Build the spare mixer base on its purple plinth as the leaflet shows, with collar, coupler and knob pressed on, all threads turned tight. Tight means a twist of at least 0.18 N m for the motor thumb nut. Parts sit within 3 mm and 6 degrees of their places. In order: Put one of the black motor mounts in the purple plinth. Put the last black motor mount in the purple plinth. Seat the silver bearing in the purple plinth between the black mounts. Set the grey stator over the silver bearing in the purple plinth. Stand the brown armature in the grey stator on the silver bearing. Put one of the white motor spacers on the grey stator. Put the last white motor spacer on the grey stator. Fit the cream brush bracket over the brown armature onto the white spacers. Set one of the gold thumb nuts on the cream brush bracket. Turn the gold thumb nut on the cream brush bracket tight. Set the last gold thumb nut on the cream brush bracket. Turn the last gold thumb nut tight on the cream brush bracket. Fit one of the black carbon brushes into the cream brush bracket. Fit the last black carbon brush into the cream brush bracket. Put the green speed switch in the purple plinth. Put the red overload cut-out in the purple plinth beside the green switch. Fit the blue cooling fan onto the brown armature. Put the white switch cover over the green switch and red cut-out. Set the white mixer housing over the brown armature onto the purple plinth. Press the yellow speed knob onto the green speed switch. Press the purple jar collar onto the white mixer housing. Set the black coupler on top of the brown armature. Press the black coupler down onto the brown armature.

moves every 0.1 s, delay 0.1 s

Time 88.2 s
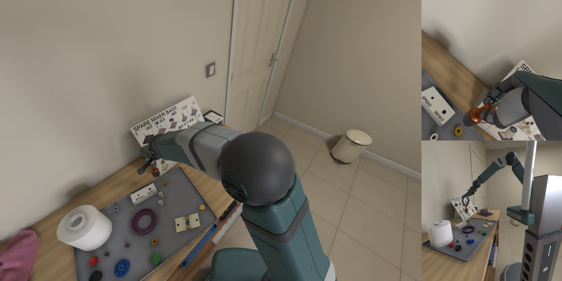C546 R442641351496600503431495572010t515536624i524560625m506561625e518545277

R546490530500510500500
R546489530500510500500
R547490530500510499500
R547489530501510500500
R547489530501510500500
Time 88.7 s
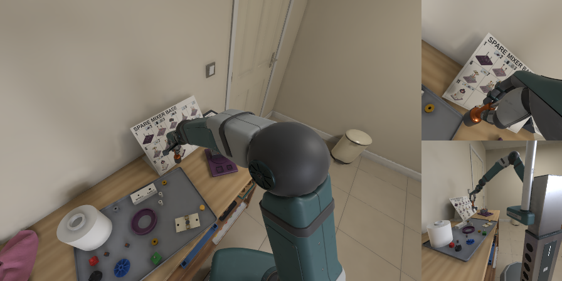C546 R464637365497600503444495583010t515536624i524560625m506561625e527541278

R546490529501510500500
R546490529500510500500
R547489530500510500500
R547489529501510499500
R547489529501509500500
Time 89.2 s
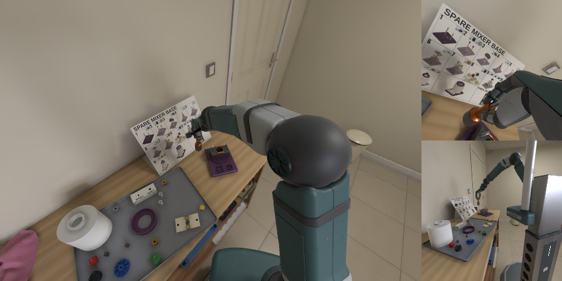C546 R490631382498600505463495593010t515536624i524560625m506561625e535541281

R547491529501509500500
R545500528500509500500
R542511525500508500500
R530525518501506500500
R516535509
